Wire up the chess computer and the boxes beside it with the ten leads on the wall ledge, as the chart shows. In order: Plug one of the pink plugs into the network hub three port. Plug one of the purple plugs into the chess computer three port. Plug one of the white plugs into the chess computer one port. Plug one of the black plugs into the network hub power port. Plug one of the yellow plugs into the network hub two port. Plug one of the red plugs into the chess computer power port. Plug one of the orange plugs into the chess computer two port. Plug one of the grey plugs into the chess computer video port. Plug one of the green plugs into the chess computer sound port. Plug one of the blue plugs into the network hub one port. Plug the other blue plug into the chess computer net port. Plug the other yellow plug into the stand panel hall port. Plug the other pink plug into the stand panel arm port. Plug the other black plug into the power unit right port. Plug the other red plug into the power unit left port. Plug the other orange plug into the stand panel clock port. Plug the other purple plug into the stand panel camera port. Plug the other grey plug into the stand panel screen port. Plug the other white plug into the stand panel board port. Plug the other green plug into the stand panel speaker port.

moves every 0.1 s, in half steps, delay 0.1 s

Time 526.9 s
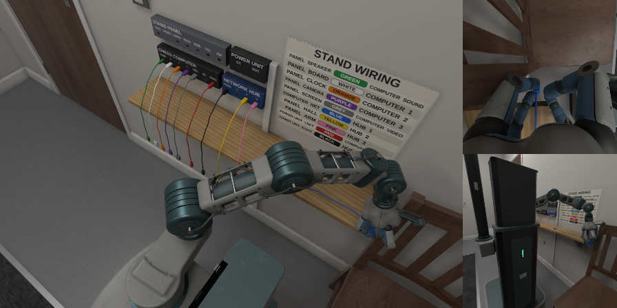C553 R617730350517598490402517492021t500486658i521500625m500526658r474500658e536650351

R496510495509494514500e519532482
R496508493507494518500m500501500e525530479
R495508494507492518500e527542480
R495506491506494516500e523554484
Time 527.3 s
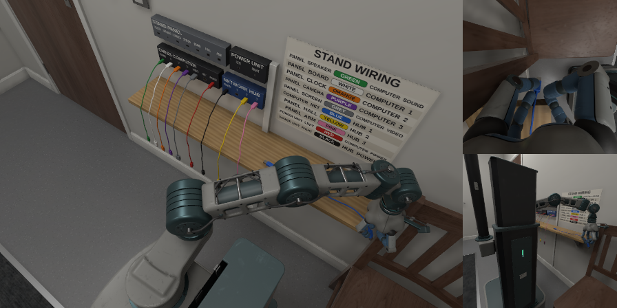C553 R615732349506600496401505489021t500486658i521500625m500526658r474500658e541657347

R495502494503496510500e515546490
Re505526496
R497500500501500502500
Rr499500499
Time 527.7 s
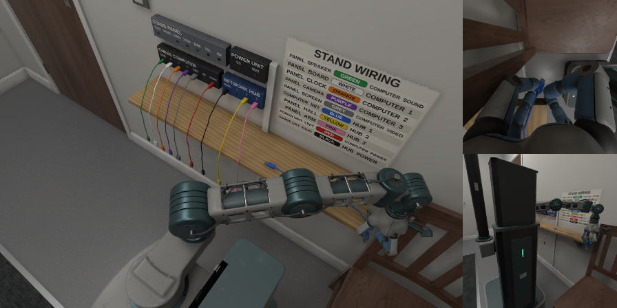C553 R615733348500600498401500486021t500486658i521500625m500526658r474500658e543663346

hold
hold
Rr499500501
R500500500
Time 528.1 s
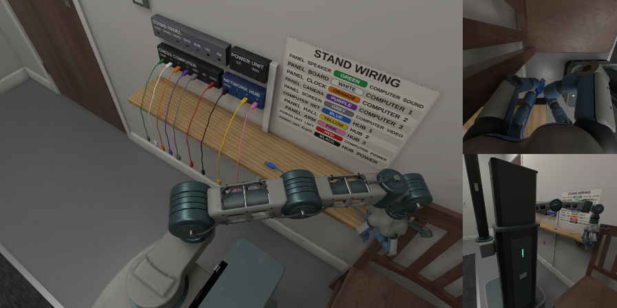C553 R614733348500600499401499487021t500486658i521500625m500526658r474500657e543664345

Rr499500502
hold
Rr499500501
hold
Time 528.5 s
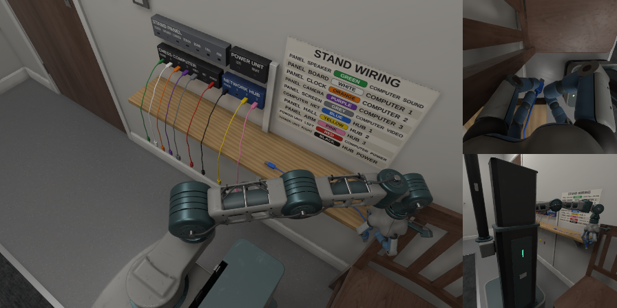C553 R614733348500600499401499487021t500486658i521500625m500526658r474500658e543664345

Rr498500500
Rr498500499
R504500505499500498500r498500498
R505500509497500497500
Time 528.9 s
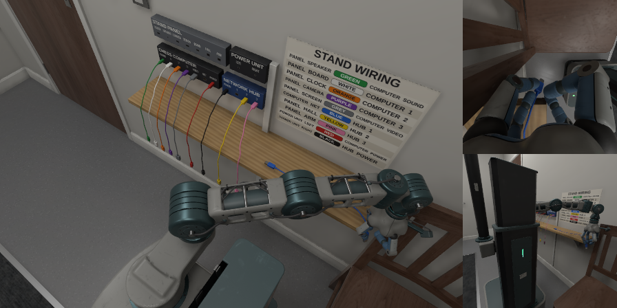C553 R615733348500600499401499487021t500486658i521500625m500526658r473500658e543664346

R506500510496498495500r499500499
R505498509
R502498506499500498500r500500502
Rr501500502
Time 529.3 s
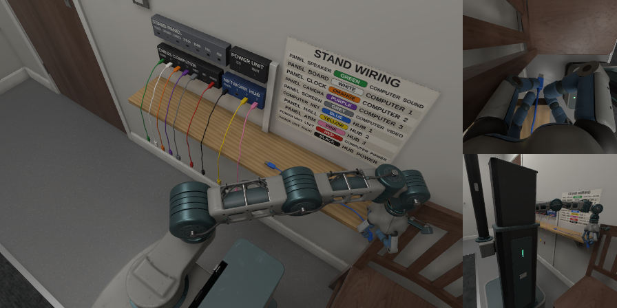C553 R616732350502600497401501486021t500486658i521500625m500526658r473500656e543663347

Rr501500501
Rm500501500
Rm500499500r506500500
Rm500494501
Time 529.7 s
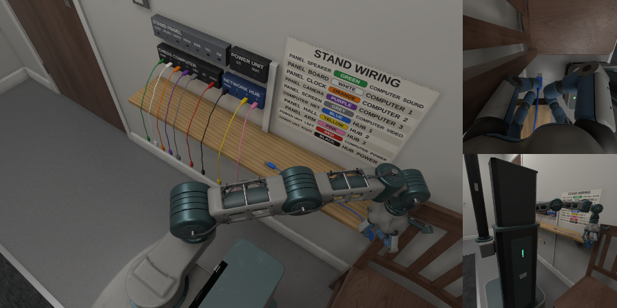C553 R616732350502600497401502486021t500486658i521500625m500526657r474500658e543663347

Rr505500500
Rm500494500
hold
Rm500499499
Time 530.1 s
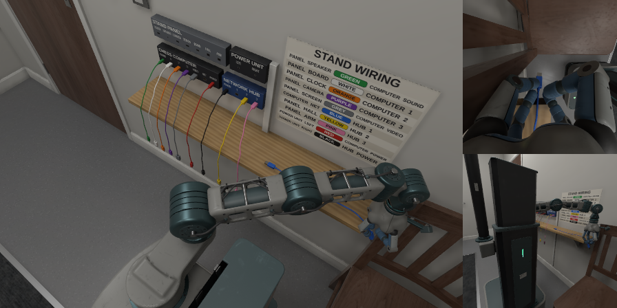C553 R616732350502600497401502486015t500486658i521500625m500520658r479500658e543663348

Rm500501500
Rm500501500
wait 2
R500502500
R502504499503500503500e506518492
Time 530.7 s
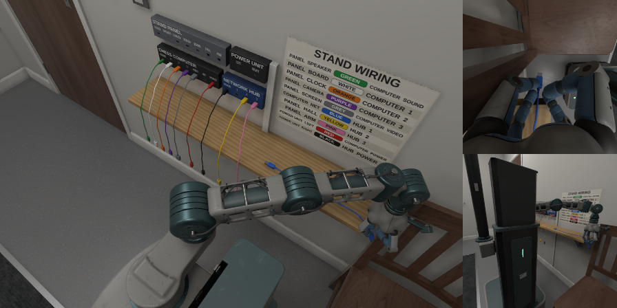C553 R616733350502600497401502486015t500486658i521500625m500520658r480500658e543663348

R507506496504502505500e520566493
R504508499505502506500
R498508504507500505500
R494506502507500505500e521546506
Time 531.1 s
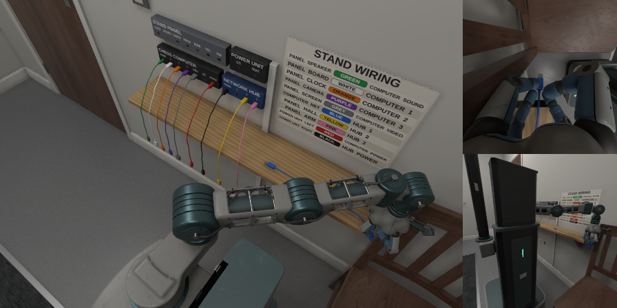C553 R616734350499600500401499487015t500486658i521500625m500520658r480500658e546678346

Re517510512
hold
Rm500501500
Rm500502500
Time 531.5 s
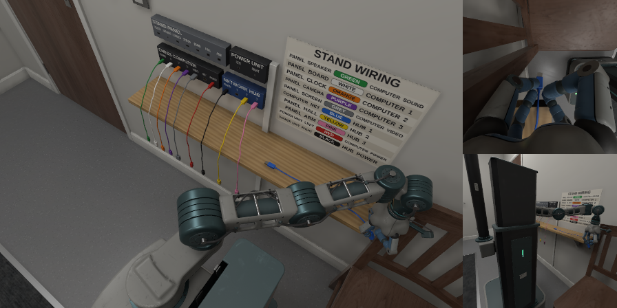C553 R616734350497600502401498487014t500486658i521500625m500519657r480500658e548680347

Rm500504500
Rm500505501
Rm500506501
Rm500506503
Rm500507503
R497502503m500505503
R497504503
Rm500504503
R497504503
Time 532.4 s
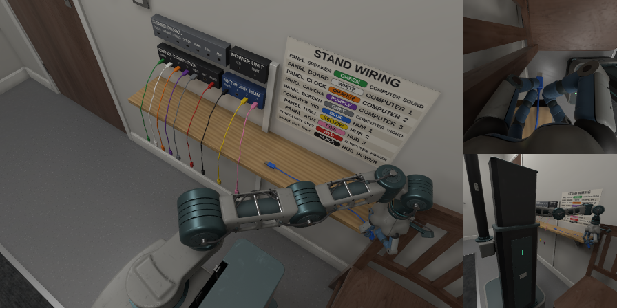C553 R616734350497600502401497487015t500486658i521500625m500520658r480500658e549679347

hold
Rm500504501
Rm500505500
hold
Rm500504500r506500500
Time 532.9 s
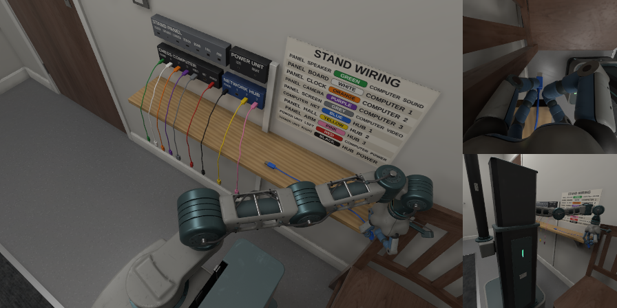C553 R616734350497600502401497487014t500486658i521500625m500519657r480500658e549679347

Rm500494500
Rr506500500
Rr507500499
Rm500497500r508500499
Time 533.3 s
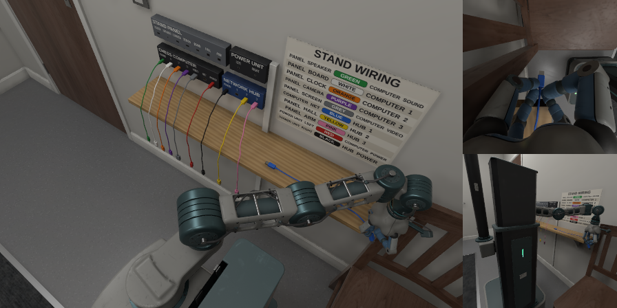C553 R616735351497600502401497487010t500486658i521500625m500515657r485500658e548680347

Rm500496500
Rr509500498
Rm500496499r510500496
Rm500495499
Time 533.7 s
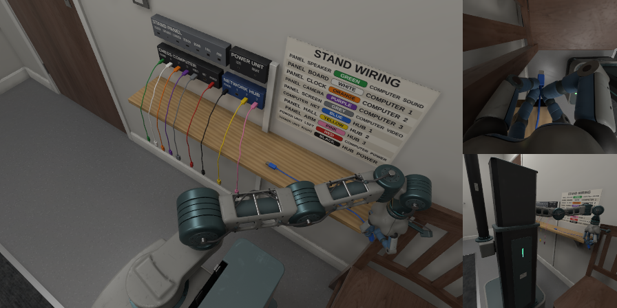C553 R616735351497600502401497487009t500486658i521500625m500514658r487500659e548680347

hold
Rm500495499
hold
hold
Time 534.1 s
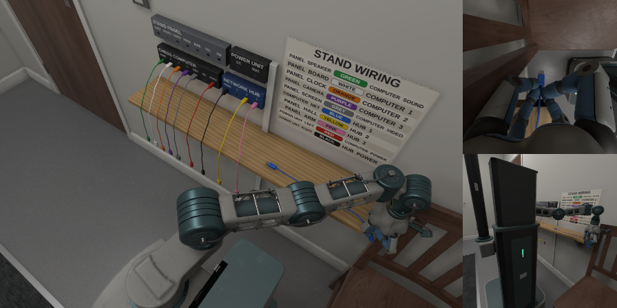C553 R616735351497600502401497487008t500486658i521500625m500513659r488500659e548680347

hold
hold
hold
hold
hold
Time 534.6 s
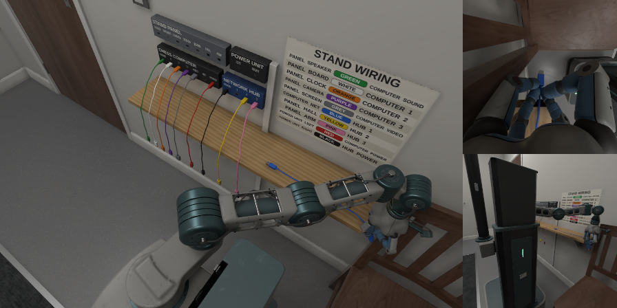C553 R616735351497600502401498487008t500486658i521500625m500513659r488500659e548680347

hold
hold
hold
hold
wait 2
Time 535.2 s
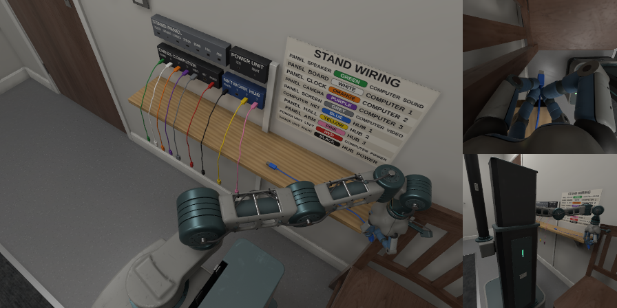C553 R616735351497600502401498487009t500486658i521500625m500513659r488500659e548680347

hold
hold
hold
hold
hold
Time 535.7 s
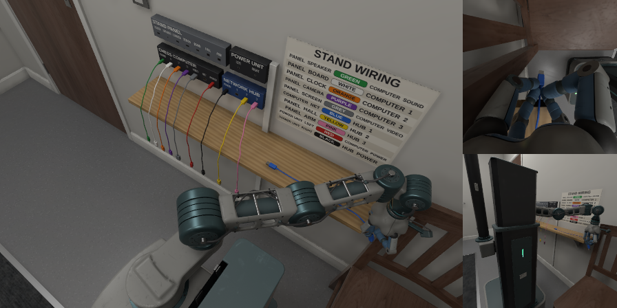C553 R616735351497600502401498487009t500486658i521500625m500514659r488500659e548680347

hold
hold
hold
hold
hold
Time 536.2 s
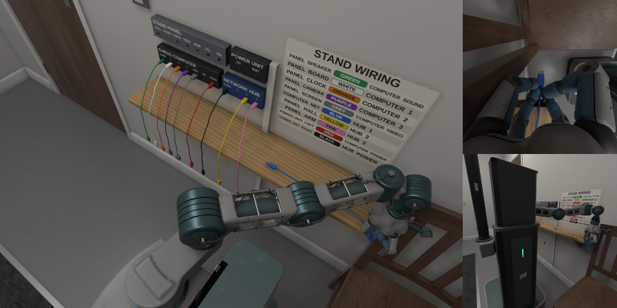C553 R616735351497600502401498487009t500486658i521500625m500514659r488500659e548680347

hold
hold
hold
hold
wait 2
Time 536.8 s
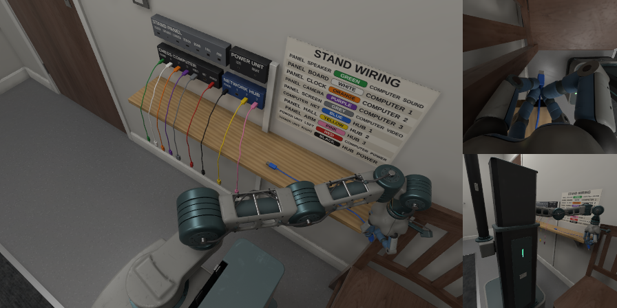C553 R616735351497600502401498487009t500486658i521500625m500514659r488500659e548680347

hold
hold
hold
hold
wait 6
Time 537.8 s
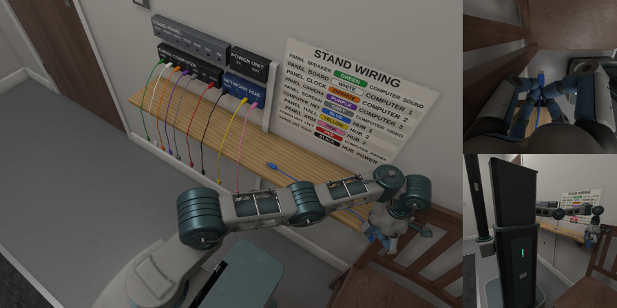C553 R616735351497600502401498487009t500486658i521500625m500514660r488500659e548680347

hold
hold
hold
hold
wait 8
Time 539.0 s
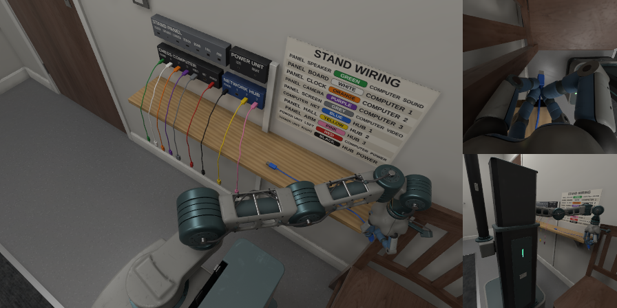C553 R616735351497600502401498487009t500486658i521500625m500514659r488500659e548680347

hold
hold
hold
hold
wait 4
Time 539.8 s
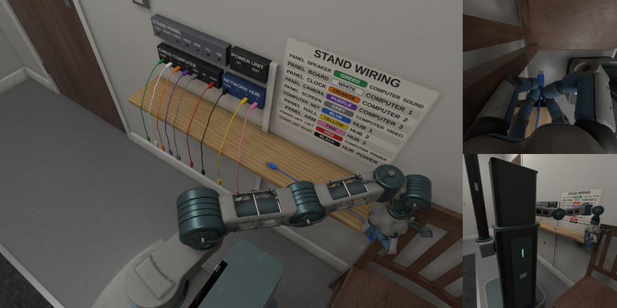C553 R616735351497600502401498487009t500486658i521500625m500514660r488500659e548680347

hold
hold
hold
hold
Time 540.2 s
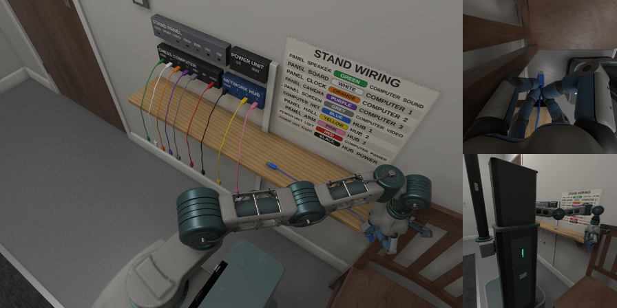C553 R616735351497600502401498487009t500486658i521500625m500514660r488500659e548680347

hold
Rm500494499
hold
hold
Rm500493498
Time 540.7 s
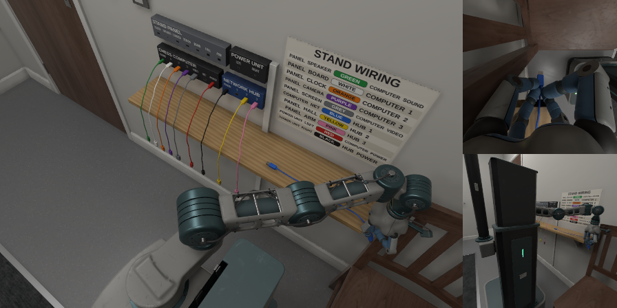C553 R616735351497600502401497487009t500486658i521500625m500514661r489500659e548680347

hold
hold
hold
hold
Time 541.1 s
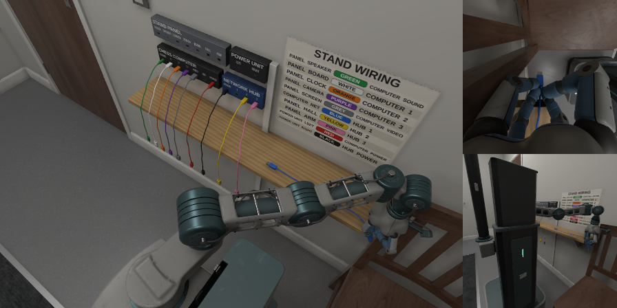C553 R616735351497600502401497487009t500486658i521500625m500514661r489500659e548680347

hold
hold
hold
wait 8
R499498498
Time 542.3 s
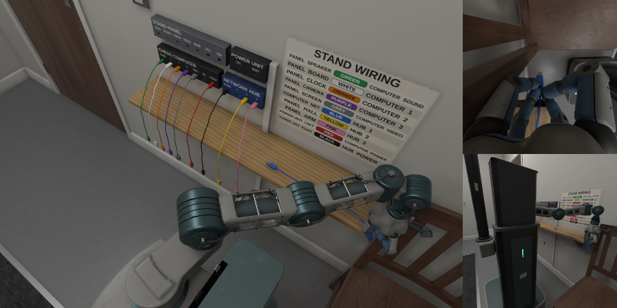C553 R616735351497600502401497487009t500486658i521500625m500514661r489500659e548680347

R497494500
R497490500
R496486498
R496486495
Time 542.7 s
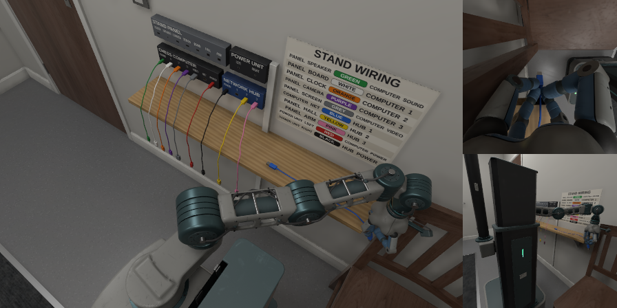C553 R615733351497600502401498487009t500486658i521500625m500514661r489500659e548678348

R497486497e504480505
R497490500e507482505
R499492498
hold
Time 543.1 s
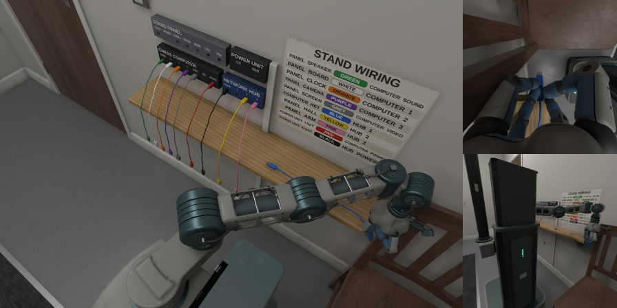C553 R615731350497600502401498487009t500486658i521500625m500514661r489500659e548675348

hold
hold
hold
hold
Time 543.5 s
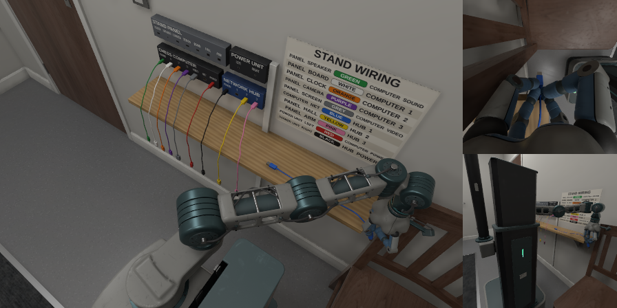C553 R615731350497600502401498487009t500486658i521500625m500514661r489500659e548675348

hold
hold
hold
hold
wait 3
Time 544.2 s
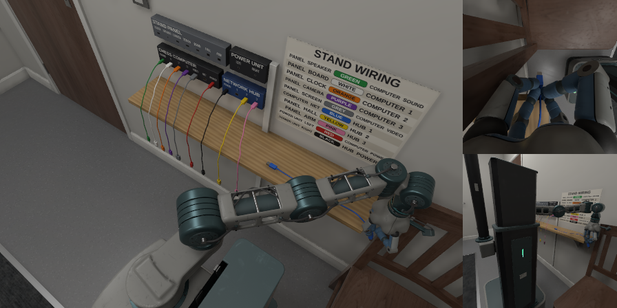C553 R615731350497600502401498487009t500486658i521500625m500514661r489500659e548675348

hold
hold
hold
hold
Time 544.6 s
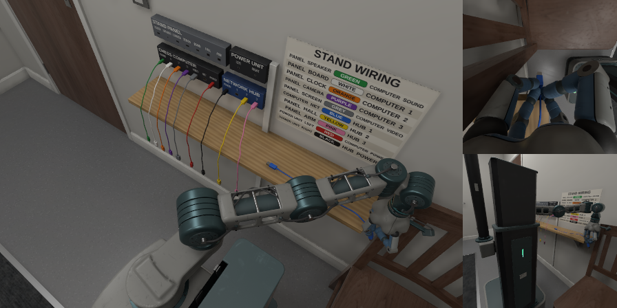C553 R615731350497600502401497487009t500486658i521500625m500514661r489500659e548675348

hold
hold
hold
hold
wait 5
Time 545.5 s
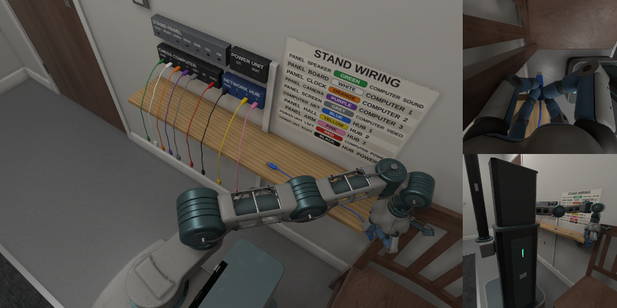C553 R615731350497600502401498487009t500486658i521500625m500514661r489500659e548675348

hold
hold
hold
hold
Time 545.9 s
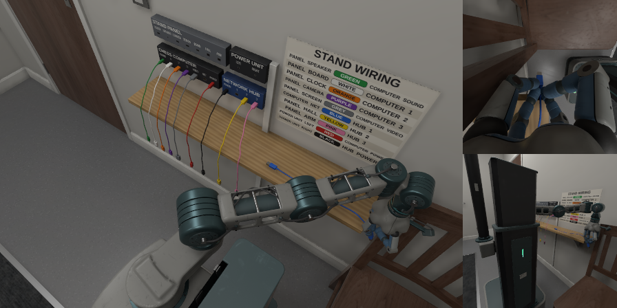C553 R615731350497600502401497487009t500486658i521500625m500514661r489500659e548675348

hold
hold
hold
hold
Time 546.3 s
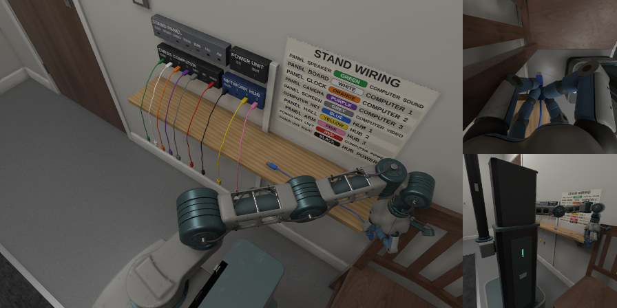C553 R615731350497600502401498487009t500486658i521500625m500514661r489500659e548675348

hold
hold
hold
hold
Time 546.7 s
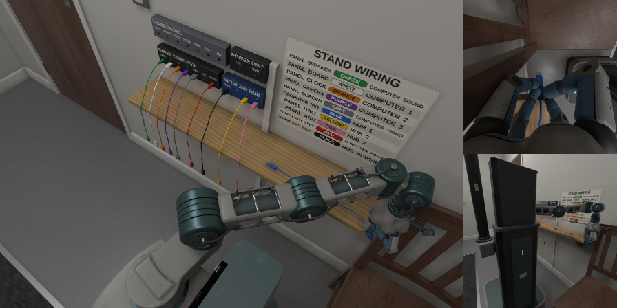C553 R615731350497600502401498487009t500486658i521500625m500514661r489500659e548675348

hold
hold
hold
hold
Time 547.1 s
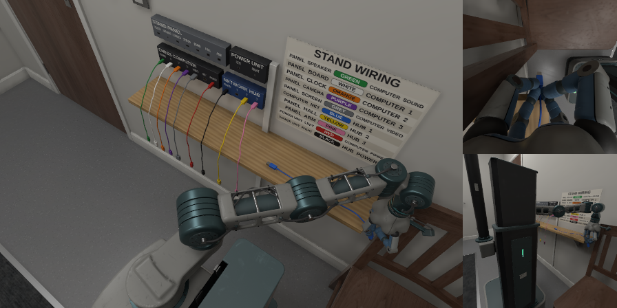C553 R615731350497600502401497487009t500486658i521500625m500514661r489500659e548675348

hold
hold
hold
hold
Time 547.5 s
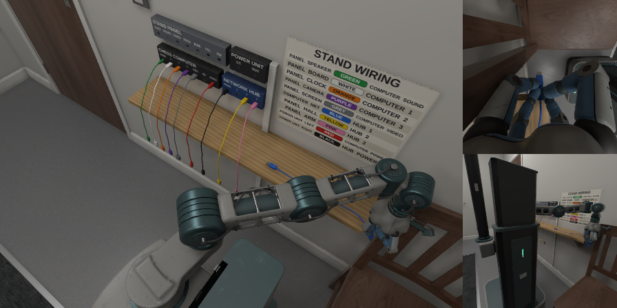C553 R615731350497600502401497487009t500486658i521500625m500514661r489500659e548675348

hold
hold
hold
hold
hold
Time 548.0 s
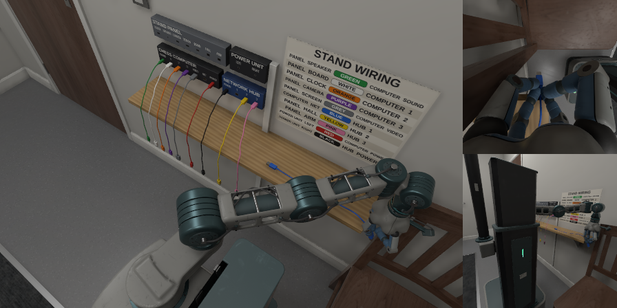C553 R615731350497600502401498487009t500486658i521500625m500514661r489500659e548675348

hold
hold
hold
hold
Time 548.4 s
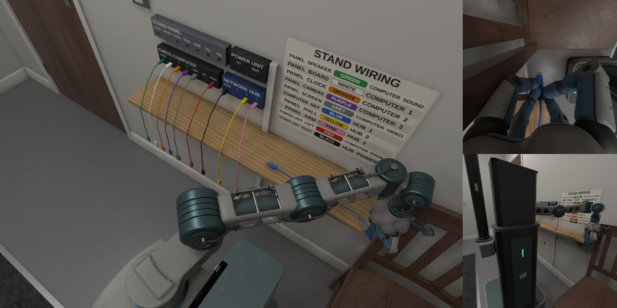C553 R615731350497600502401498487009t500486658i521500625m500514661r489500659e548675348

hold
hold
hold
hold
